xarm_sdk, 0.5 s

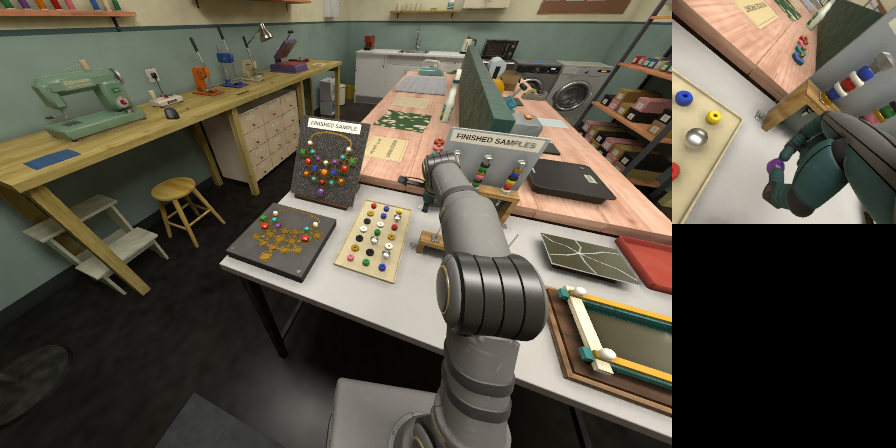R 607 -28 101, 0 0 -100, 89 -45 0, 5, tips 14 25 91, 15 48 92, 5 38 53. Base. Head 8 42. Camera 40 171 528, 73 10 -68, 14 -99 0
arm.set_servo_cartesian([607.2, -27.6, 100.8, 180.0, -0.2, 63.0])
arm.set_gripper_position(53)
arm.move_thumb(14.4, 25.4, 91.4)
arm.move_index(15.2, 48.4, 91.9)
arm.move_middle(5.5, 37.8, 53.2)
base.move(0.0, 0.0, 0.0)
head.move(8.0, 41.9)

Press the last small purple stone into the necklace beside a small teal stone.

arm.set_servo_cartesian([607.0, -27.4, 101.0, 179.9, -0.3, 63.0])
arm.set_gripper_position(0)
arm.move_thumb(15.3, 35.4, 86.8)
arm.move_index(17.2, 40.4, 87.9)
arm.move_middle(5.5, 37.8, 53.1)
base.move(5.1, 117.9, 10.2)
